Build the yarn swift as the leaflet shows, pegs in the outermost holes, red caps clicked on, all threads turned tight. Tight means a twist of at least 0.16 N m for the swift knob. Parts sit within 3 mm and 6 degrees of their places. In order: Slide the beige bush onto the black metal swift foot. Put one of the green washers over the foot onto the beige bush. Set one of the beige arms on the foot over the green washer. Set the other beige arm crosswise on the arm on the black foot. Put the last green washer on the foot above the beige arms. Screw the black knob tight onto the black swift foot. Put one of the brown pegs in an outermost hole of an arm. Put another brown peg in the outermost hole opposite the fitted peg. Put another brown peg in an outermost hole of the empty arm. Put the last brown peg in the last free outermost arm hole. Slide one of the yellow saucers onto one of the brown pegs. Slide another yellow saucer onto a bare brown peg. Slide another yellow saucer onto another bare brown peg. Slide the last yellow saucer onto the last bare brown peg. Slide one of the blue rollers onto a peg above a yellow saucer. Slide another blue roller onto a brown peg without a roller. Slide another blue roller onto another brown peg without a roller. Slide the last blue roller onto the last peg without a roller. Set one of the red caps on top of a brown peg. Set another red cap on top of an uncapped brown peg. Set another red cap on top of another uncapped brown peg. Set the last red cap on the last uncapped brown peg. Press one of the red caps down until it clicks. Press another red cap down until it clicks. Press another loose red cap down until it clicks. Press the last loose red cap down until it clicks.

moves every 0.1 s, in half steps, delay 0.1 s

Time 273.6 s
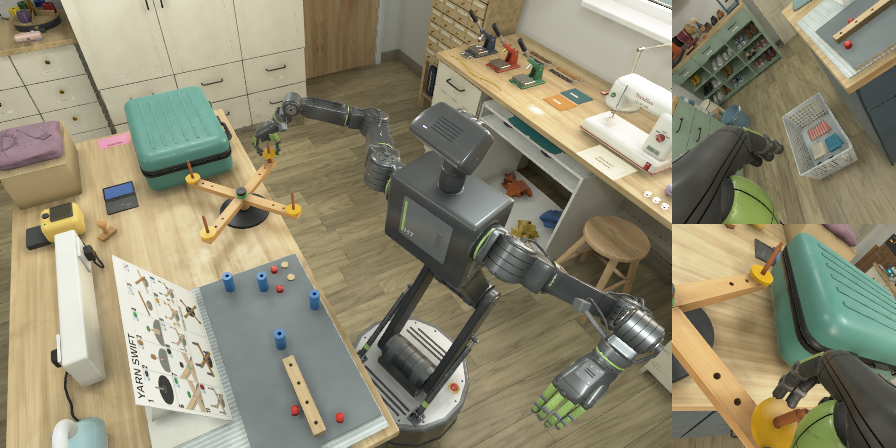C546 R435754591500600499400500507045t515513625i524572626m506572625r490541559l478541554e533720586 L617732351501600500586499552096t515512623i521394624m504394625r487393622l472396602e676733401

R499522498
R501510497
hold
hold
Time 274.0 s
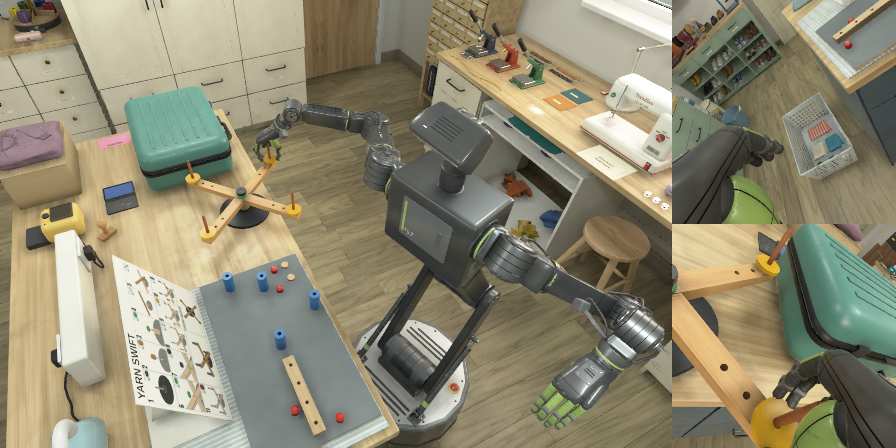C546 R434760591500600499400500507045t515513625i524572626m506572625r490541559l478541554e533722585 L617732351501600500586499552096t515512623i521394624m504394625r487393622l472396602e676733401

hold
Rt500503500i500498500m500498500
R499500498t500501500i500499500m500499500
Rt500498500i500502500m500502500
R499496498t500496500i500505500m500504500
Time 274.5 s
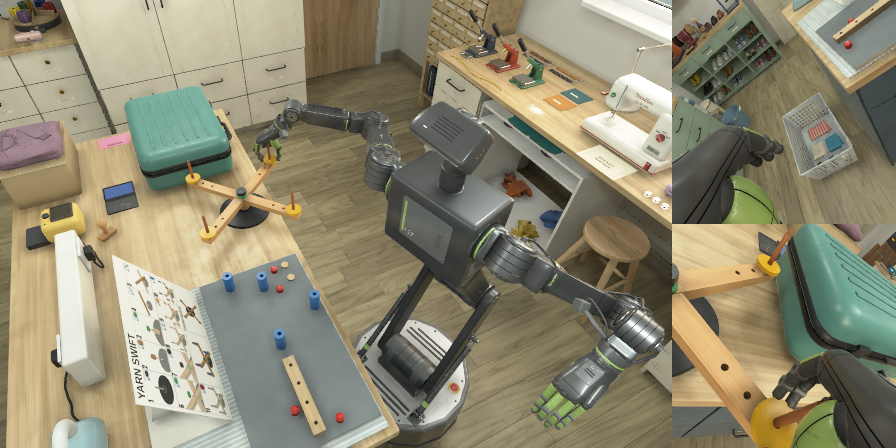C546 R435760591500600499400500507047t514511625i524573626m506573626r490541559l478541554e533722585 L617732351501600500586499552096t515512623i521394624m504394625r487393622l472396602e676733401

R499482498t500491500i500514500m500513500r500500502l500500501
R497464495t500495500i500512500m500511500r500500503l500498503
R497440488500498500500t501500500i499507500r500500503
R497424476500494500500r500500503l501499503
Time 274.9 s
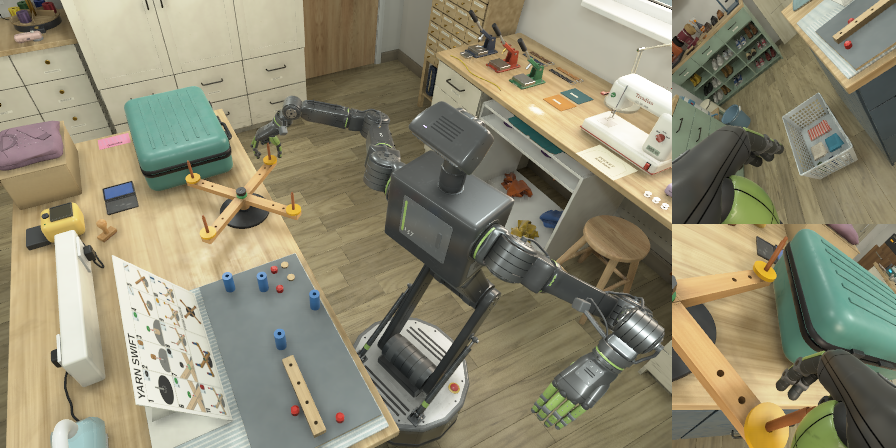C546 R434753590500600499400500506065t514506625i524586626m506585626r490541562l478539556e532719586 L617732351501600500586499552096t515512623i521394624m504394625r487393622l472396602e676733401

R493432446500488500500e485484502
R488452414500480500500r500500502l501500502e477492500
R485478397500476500500r500500502e471496499
R485500390499474498500l500500501
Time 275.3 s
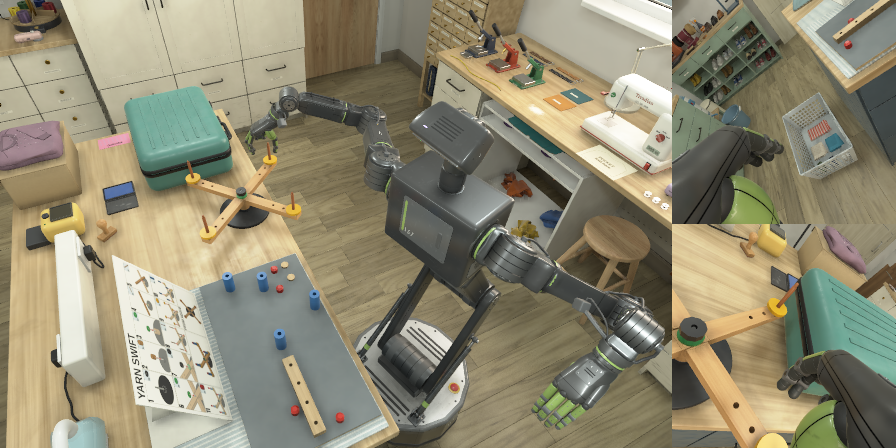C546 R432742574499600499400499493063t515508625i524586626m506585625r490541565l479539559e528716586 L617732351501600500586499552096t515512623i521394624m504394625r487393622l472396602e676733401

R486510387499474498500r500499501
R484508388500474500500
R485510390500474500500
R484510388500474500500e454498493
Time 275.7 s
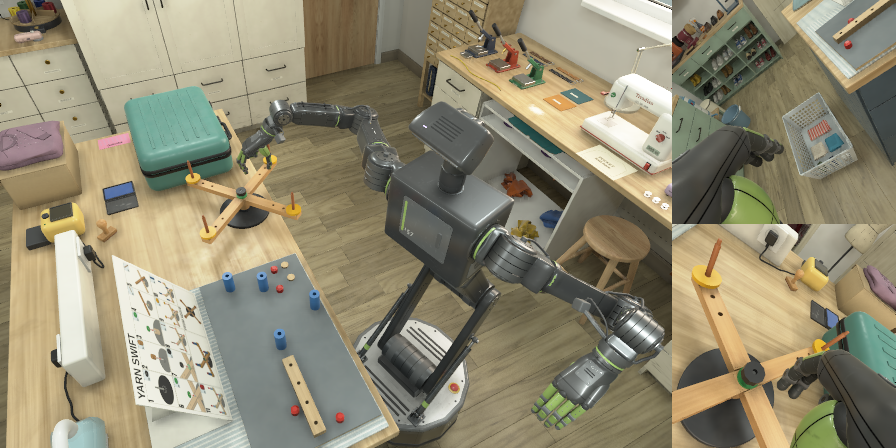C546 R430744553500600500403500476063t515508625i524586626m506585625r490540566l479539559e522715586 L617732351501600500586499552096t515512623i521394624m504394625r487393622l472396602e676733401

R486510387500472500500e443498488
R484510388500472500500e440494485
R484510388498474501500
R487510389498474501500
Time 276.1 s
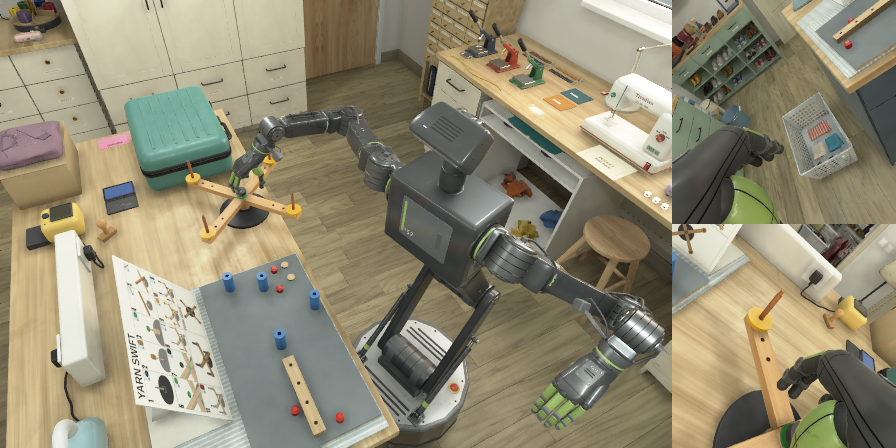C546 R427746528500600500410500456063t515508625i524586626m506585625r490540566l479539559e510714583 L617732351501600500586499552096t515512623i521394624m504394625r487393622l472396602e676733401

R487508389500474500500
R485510390499474498500
R484510388500474500500
R484510388500474500500
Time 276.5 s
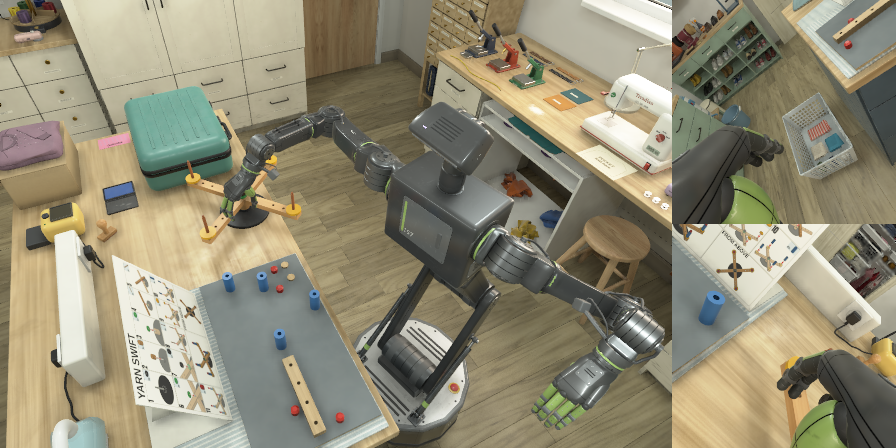C546 R424749501500600500422500437063t515508625i524586626m506585625r490540566l479539559e490709575 L617732351501600500586499552096t515512623i521394624m504394625r487393622l472396602e676733401

R487510389500474500500
R487510389498474501500
R485510390498472501500
R485510390498474501500
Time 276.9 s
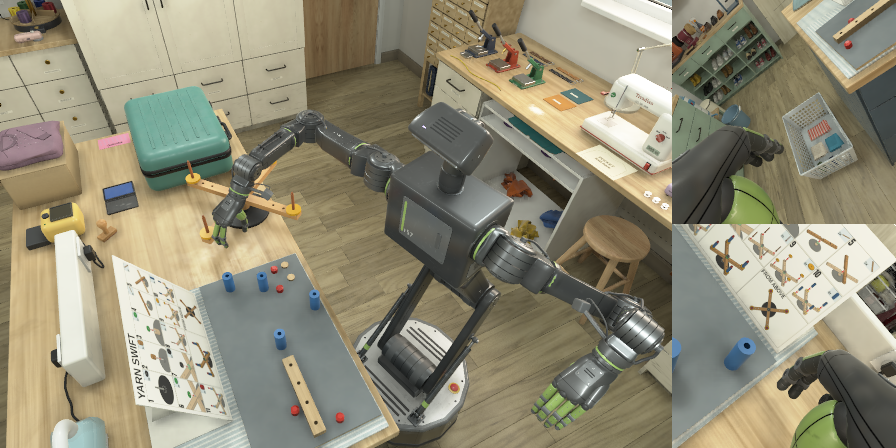C546 R421751480500600500435500424063t515508625i524586626m506585625r490540566l479539559e478707565 L617732351501600500586499552096t515512623i521394624m504394625r487393622l472396602e676733401

R486510396498476501500e442488423
R490512406500478500500e452488428
R491516431498482501500e467494445
R495520456498488501500
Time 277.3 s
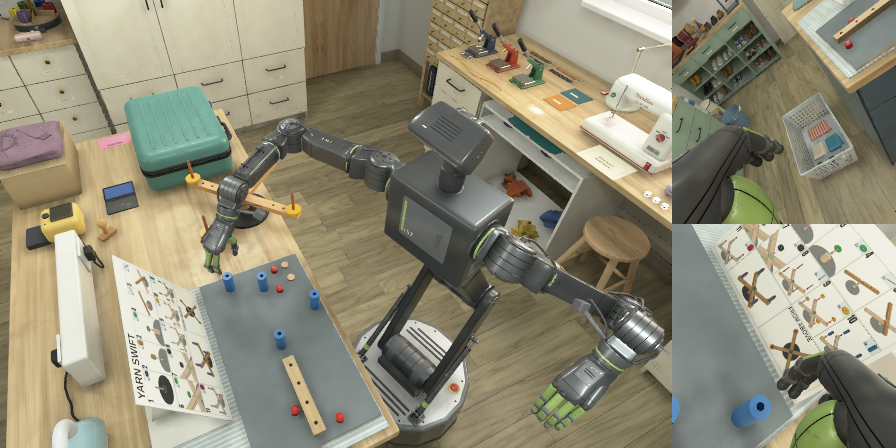C546 R418754458500600500449501414063t515508625i524586626m506585625r490540566l479539559e465705549 L617732351501600500586499552096t515512623i521394624m504394625r487393622l472396602e676733401

R499512482
R501504497
hold
hold
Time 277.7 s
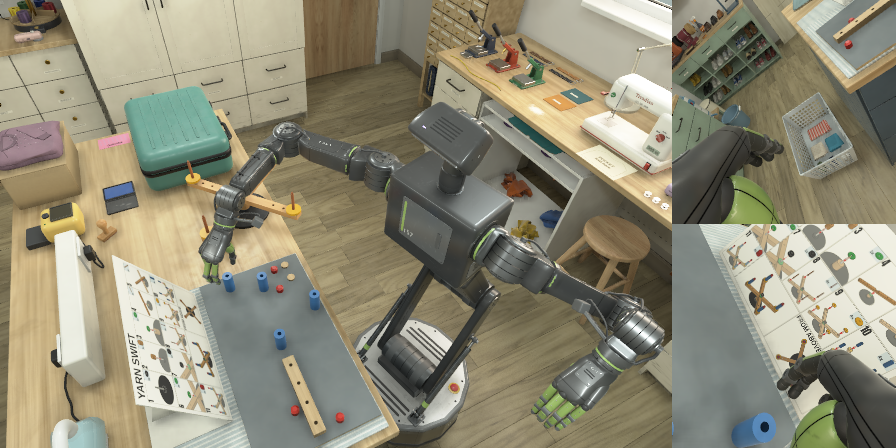C546 R418756454500600500452500412063t515508625i524586626m506585625r490540566l479539559e462705544 L617732351501600500586499552096t515512623i521394624m504394625r487393622l472396602e676733401

hold
R500498500
R501498502
hold
hold
R501498502
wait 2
R500514504t500504500i500491500m500495500
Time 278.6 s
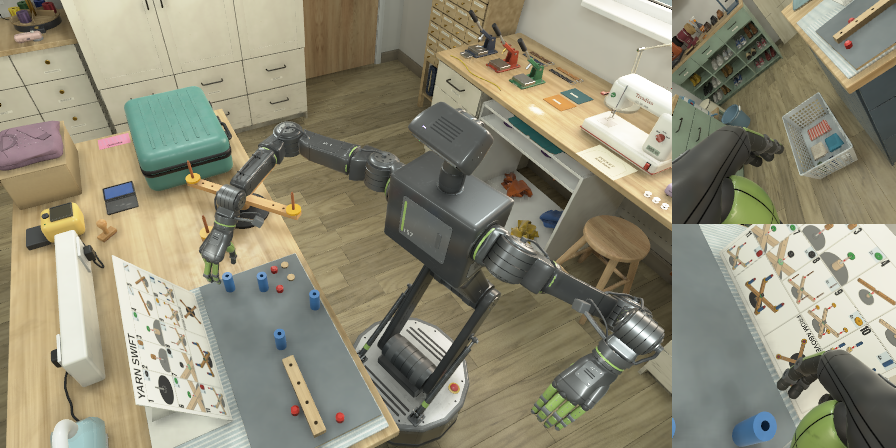C546 R418756454500600500452500412063t515508625i524586626m506585625r490540566l479539559e462705544 L617732351501600500586499552096t515512623i521394624m504394625r487393622l472396602e676733401

R500530504
R500540504i500497500m500495500
R501542502t500503500i500498500m500496500
R501534502t500504500
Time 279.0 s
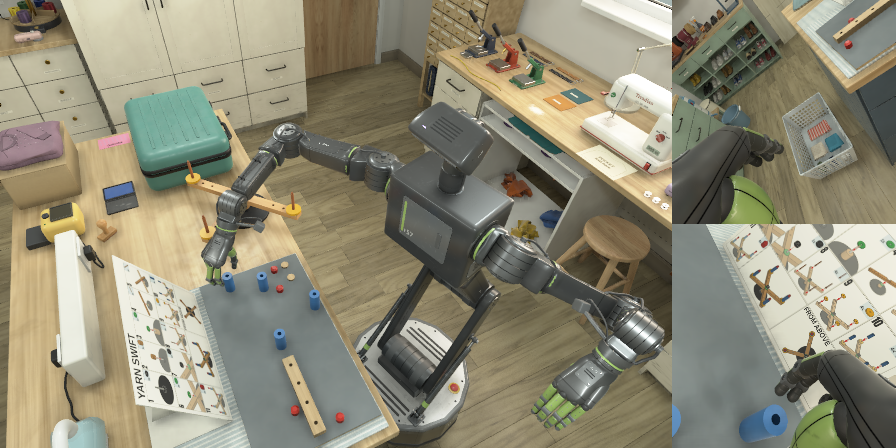C546 R418764455500600500452500412053t515512625i524579626m506580626r490540566l479539559e462707544 L617732351501600500586499552096t515512623i521394624m504394625r487393622l472396602e676733401

R500522500
R500510500t500501499i500499499m500498499
Rt500502500m501499500
hold
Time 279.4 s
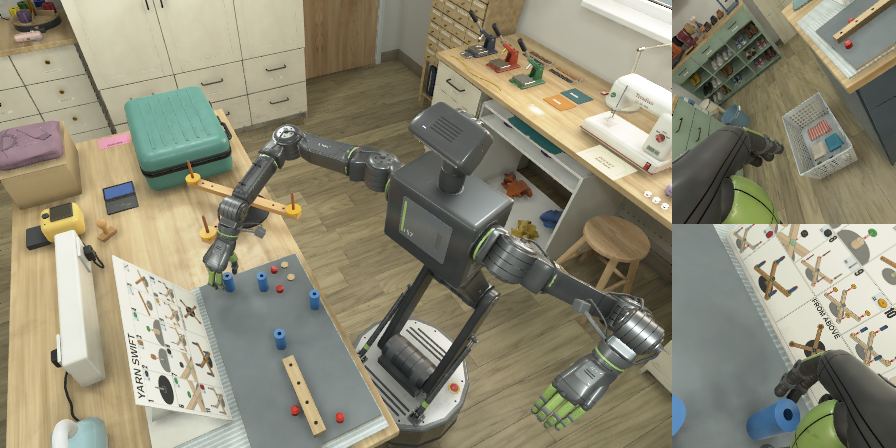C546 R418767455500600500452500412047t515515624i524577625m506577625r490540566l479539559e462708544 L617732351501600500586499552096t515512623i521394624m504394625r487393622l472396602e676733401

hold
R500500500t500511500i500489500m500488500
Rt499512500
Rt499512500i500488500m500487500
R501500502t500511500i500495500m500494500
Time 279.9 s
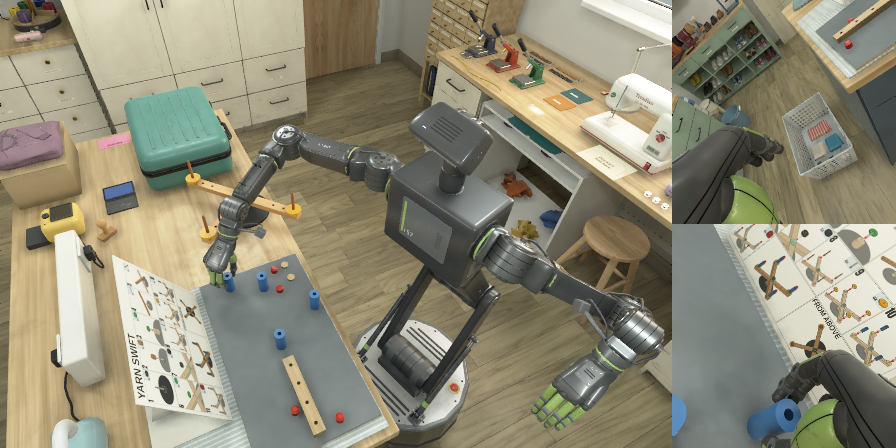C546 R418768455500600500452500412025t515526625i524566625m507566626r490540566l479539559e462708544 L617732351501600500586499552096t515512623i521394624m504394625r487393622l472396602e676733401

Rt500501499i500500499m500499499
R501498502t501506498i499499499m499498498r500500499
R499486503t501509497i499496499m499495498r500500497l500501498
R495468508500502500500t501512497i499495499m500494498l501500497
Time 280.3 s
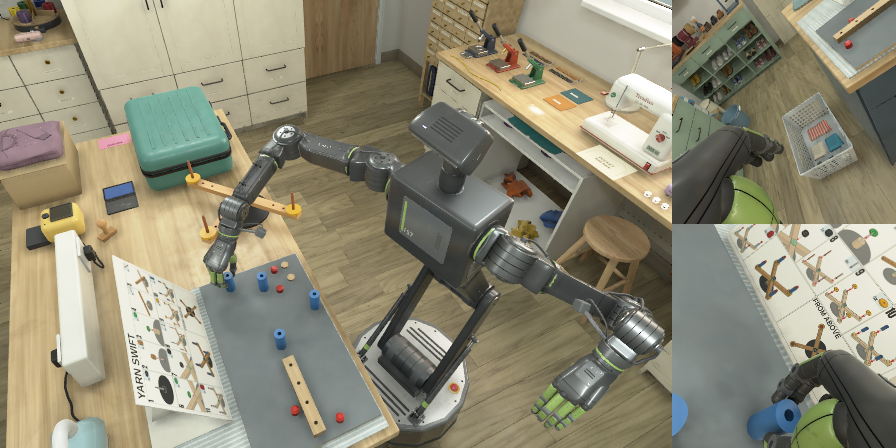C546 R418767455500600500452500412024t515527625i524566625m506565625r490540565l479539559e462708544 L617732351501600500586499552096t515512623i521394624m504394625r487393622l472396602e676733401

R491448520500508500500i499494499m500494498r500500497l501500497
R484434535500514500500i499493499m500493498r500500497l501501498
R477426551500520500500l500500498
R471426564500526500500r500500497l500500498
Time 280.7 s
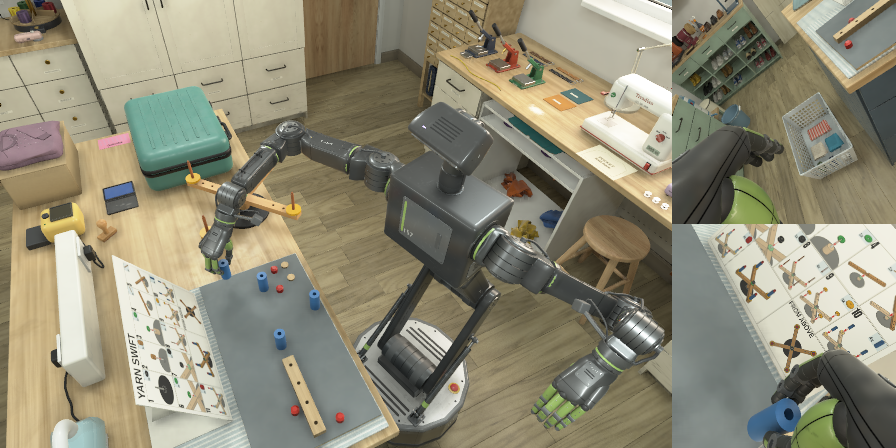C546 R416755460500600500446500416023t515528624i523565626m506565626r491540561l479540555e464706547 L617732351501600500586499552096t515512623i521394624m504394625r487393622l472396602e676733401

R470426570500528500500
R468426571502526499500t501512497i500495498r499501497l500501498
R468424571502526499500
R469426568500528500500
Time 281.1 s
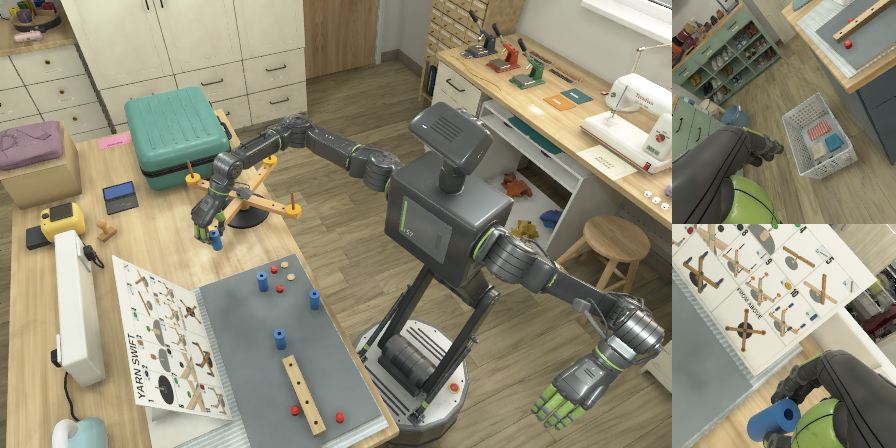C546 R408737478500600500428500431022t515527624i524565625m506564626r490541558l479540553e469704555 L617732351501600500586499552096t515512623i521394624m504394625r487393622l472396602e676733401

R469428568500528500500r500501498l500501498
R467434574502528499500
R463450581502532499500
R460468588501534502500r500502499l500501500
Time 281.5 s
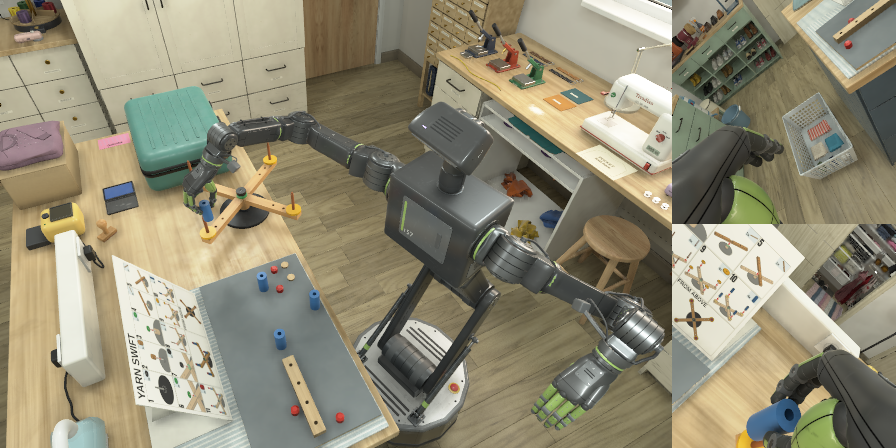C546 R400724494501600500414500449022t515528624i524565625m506564626r490541556l478541551e471703557 L617732351501600500586499552096t515512623i521394624m504394625r487393622l472396602e676733401

R459482590501534502500
R458488593500536500500
R459490590502536499500
R459490590503536501500
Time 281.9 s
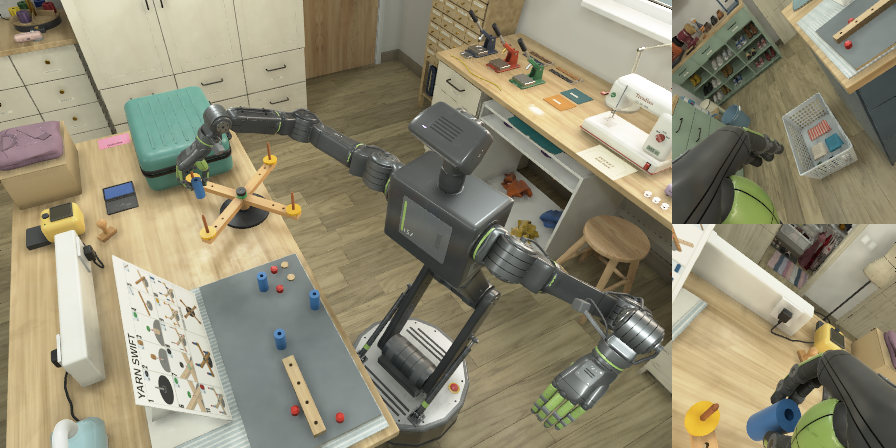C546 R392721512501600499405500470022t515528624i524565625m506564626r490543556l478542551e472703559 L617732351501600500586499552096t515512623i521394624m504394625r487393622l472396602e676733401

R459490590501536502500
R459490590501536502500
R459490590503536501500e491486489 Le499500498
R458488589503536501500e490480483
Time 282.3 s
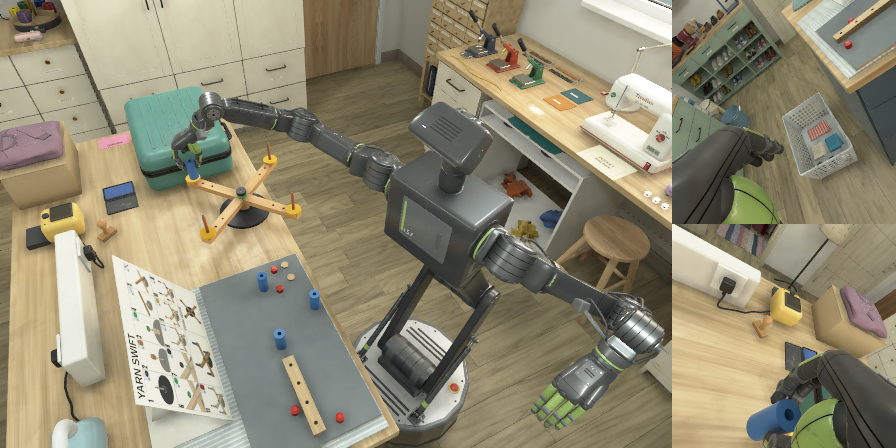C546 R382719535501600500400501501022t515528624i524565625m506564626r490543556l478542551e472701558 L617732351501600500586499552096t515512623i521394624m504394625r487393622l472396602e676733401

R458488589501536502500
R458490589501536502500
R461492582503534501500
R466496572503528501500
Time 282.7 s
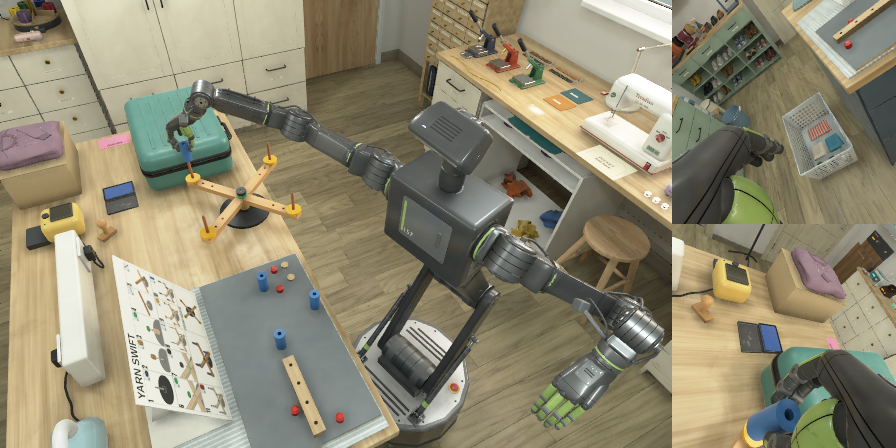C546 R373717555500600499404501528022t515528624i524565625m506564626r490543556l478542551e467696551 L617732351501600500586499552096t515512623i521394624m504394625r487393622l472396602e676733401

R474504553503522501500
R481510537503516501500
R490508518
R498502504501502502500
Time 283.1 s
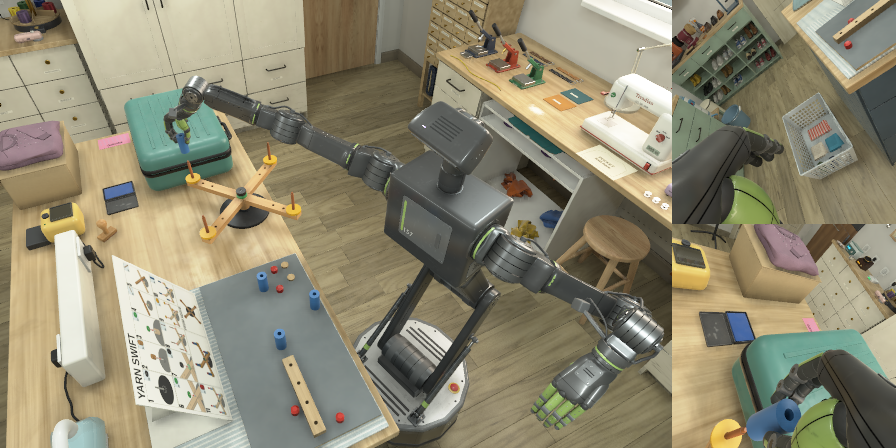C546 R369719564501600499408501539022t515528624i524565625m506564626r490543556l478542551e462692542 L617732351501600500586499552096t515512623i521394624m504394625r487393622l472396602e676733401

R500498500
hold
hold
hold
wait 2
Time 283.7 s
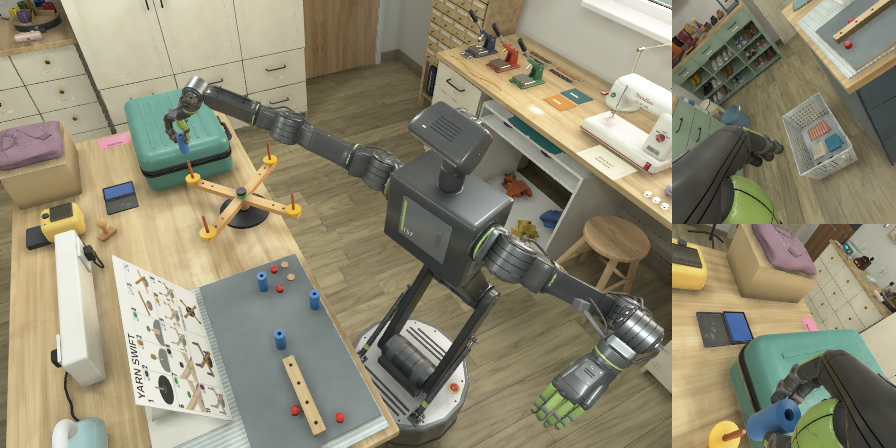C546 R368719564500600500408500539022t515528624i524565625m506564626r490543556l478542551e462692541 L617732351501600500586499552096t515512623i521394624m504394625r487393622l472396602e676733401

R502496496
hold
hold
R500514500503500501500
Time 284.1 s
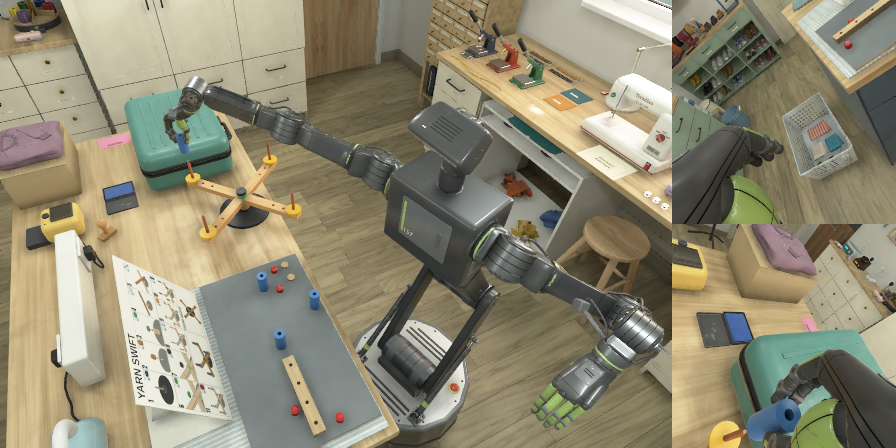C546 R368719564500600500408500539022t515528624i524565625m506564626r490543556l478542551e462692541 L617732351501600500586499552096t515512623i521394624m504394625r487393622l472396602e676733401

R501532502
R502544503
R501544502501500502500
R500536500
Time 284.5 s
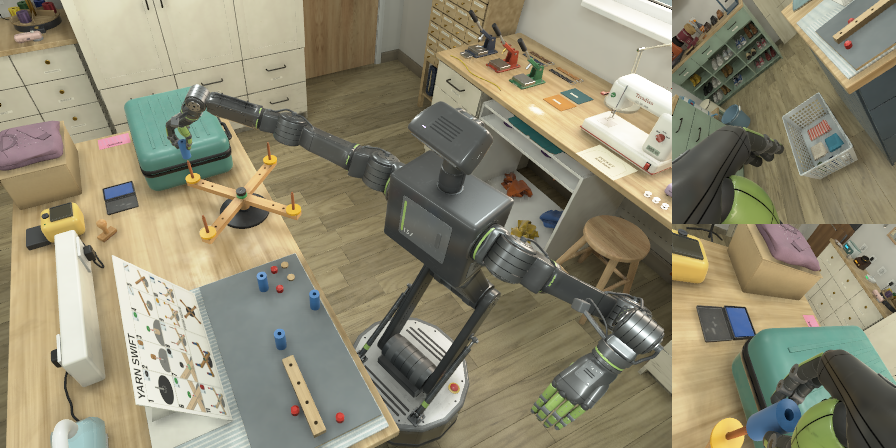C546 R368727565500600501408499539022t515528624i524565625m506564626r490543556l478542551e464697546 L617732351501600500586499552096t515512623i521394624m504394625r487393622l472396602e676733401

R502524499
R502510499
hold
Ri498494498m500494497
